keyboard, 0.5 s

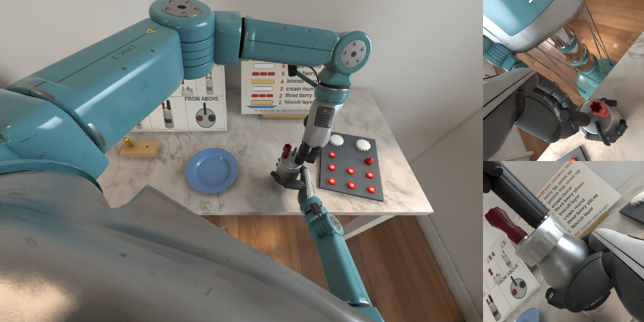R 118 554 333, -85 4 52, 52 1 85, 33, tips 15 20 122, 21 73 123, 5 64 124. L 162 411 307, 5 98 21, 18 -21 96, 19, tips 15 -30 124, 24 -63 126, 6 -64 125. Base. Head 30 57. Camera 638, 0 84 54, 100 0 0

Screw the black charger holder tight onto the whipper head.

R> x15 L> w1 e20 x15
